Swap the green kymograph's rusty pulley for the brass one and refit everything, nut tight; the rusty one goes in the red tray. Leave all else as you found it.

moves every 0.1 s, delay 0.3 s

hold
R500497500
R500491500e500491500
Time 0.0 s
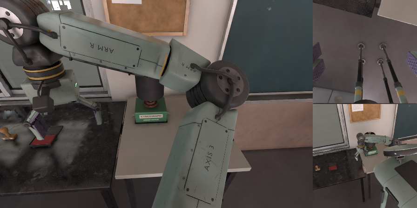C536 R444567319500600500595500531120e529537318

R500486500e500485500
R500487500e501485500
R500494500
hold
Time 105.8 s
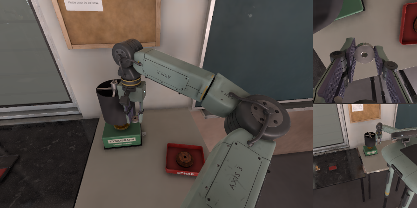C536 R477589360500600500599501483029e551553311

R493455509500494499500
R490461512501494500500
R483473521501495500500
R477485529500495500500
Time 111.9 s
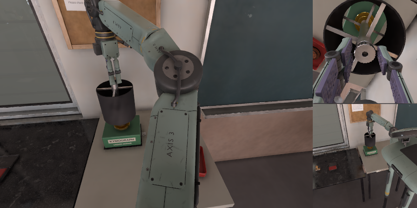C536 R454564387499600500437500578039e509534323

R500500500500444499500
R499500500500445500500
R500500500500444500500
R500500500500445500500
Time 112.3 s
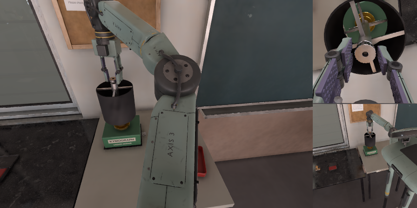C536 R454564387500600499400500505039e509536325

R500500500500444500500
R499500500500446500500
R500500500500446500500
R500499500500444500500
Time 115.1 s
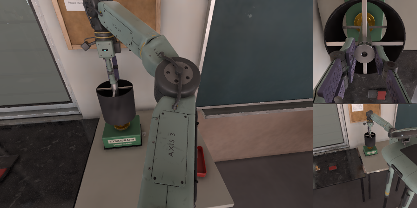C536 R454564387501600500503500400029e509538326

R500500501501555500500
R500500501501556500500
R500500501500556500500
R500500501500555500500
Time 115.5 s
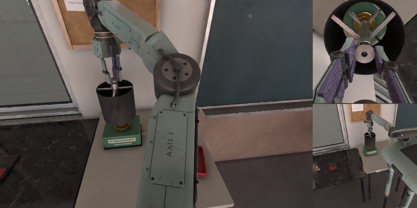C536 R454564387501600499428500430029e508536324

R500500501500555500500
R500500501500556500500
R500500500500556500500e501499499
R500500500500555500500
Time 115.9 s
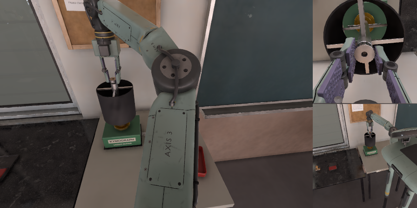C536 R453564387500600499400500506029e508533323

R500500500500556500500e501500500
R500500500500554500500e501502501
R500500500500554500500
R500500500500555500500
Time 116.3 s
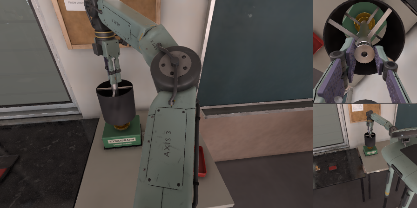C536 R453564387499600499439500579029e508531322

R500501500500550500500
R500501500500544500500
R500500500500526500500
hold
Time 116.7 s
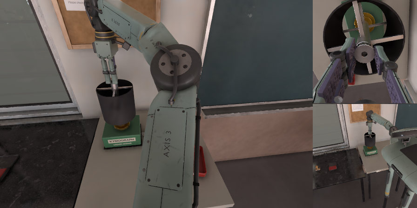C536 R453564388499600500515500599029e509530321

hold
hold
R500500500500481500510
R500500500500462500500
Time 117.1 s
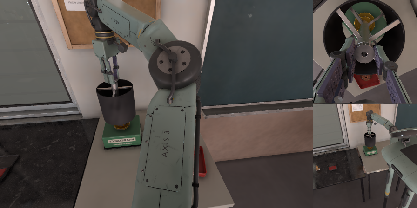C536 R454564388499600500546500589029e508528320

R500500500500452500500
R500500500500447500500
R500500500500445500500
R500501500500445499500
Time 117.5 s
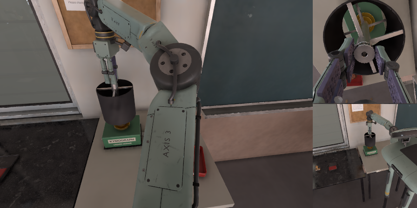C536 R454564387499600500511500599036e509530321

R500500500500444500500
R500500500500445500500
R500500500500445500500
R500500499500446500500
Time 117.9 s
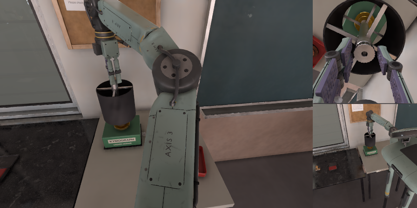C536 R453564387500600500433500574039e509533323

R500501500500445500500
R500501500500445500500
R500500500500444500500
R500500500500445500500
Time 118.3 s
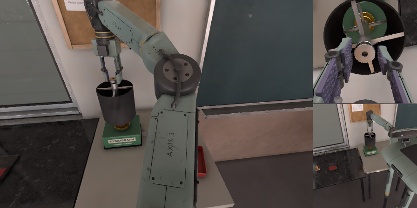C536 R454564387500600499400500501039e509536324

R500500500500445500500
R499500500500445500500
R499500500500446500500
R500500500500445500500
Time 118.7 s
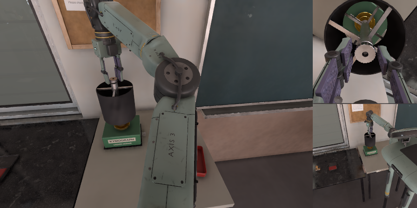C536 R454564387500600499433500426039e509538326

R500500500501444500500
R500500500500444500500
R500500500500444500500
R500500500500444500500
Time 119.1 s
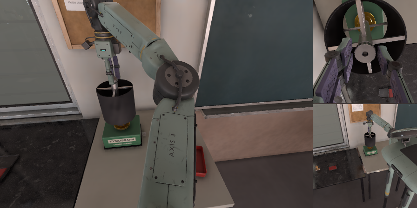C536 R453564387500600500509500400039e508540327

R501500500500444499500
R500500500500446499500
R499500500500445500500
R500500500500445500481e501499500
